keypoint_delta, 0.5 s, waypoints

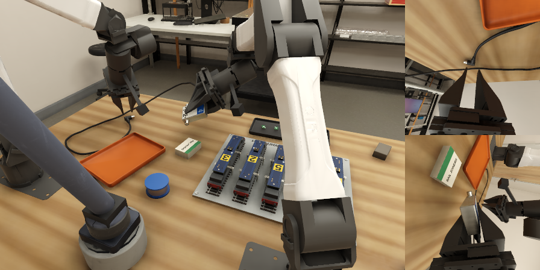R -33 317 597, -88 48 -9, -43 -85 -32, 19. L -221 340 664, -21 87 45, -89 2 -45, 23. Camera 393, 0 54 84, 100 1 0

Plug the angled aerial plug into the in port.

R500500500496492497505509503 L497537511496498500495500501
